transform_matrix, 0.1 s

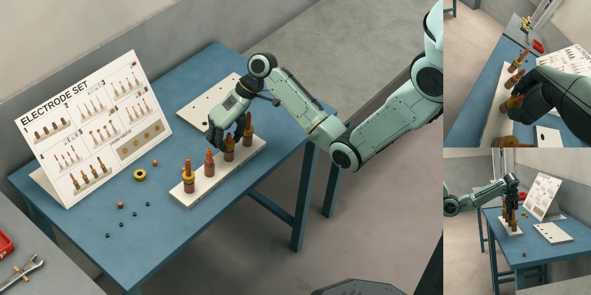R 593 77 91, 0 0 -100, 34 94 0, 29, tips 19 29 148, 31 78 150, 8 77 150, -13 48 79. Base. Camera -164 1037 1402, 43 -52 -74, -77 -63 0
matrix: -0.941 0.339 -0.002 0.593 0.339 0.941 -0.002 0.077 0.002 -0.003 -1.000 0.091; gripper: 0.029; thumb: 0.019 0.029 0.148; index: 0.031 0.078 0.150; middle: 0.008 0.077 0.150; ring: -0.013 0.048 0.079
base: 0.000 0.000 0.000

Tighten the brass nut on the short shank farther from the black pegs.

matrix: -0.763 0.647 -0.003 0.593 0.647 0.763 -0.001 0.076 0.002 -0.003 -1.000 0.091; gripper: 0.013; thumb: 0.021 0.042 0.145; index: 0.030 0.069 0.148; middle: 0.008 0.072 0.147; ring: -0.013 0.048 0.076
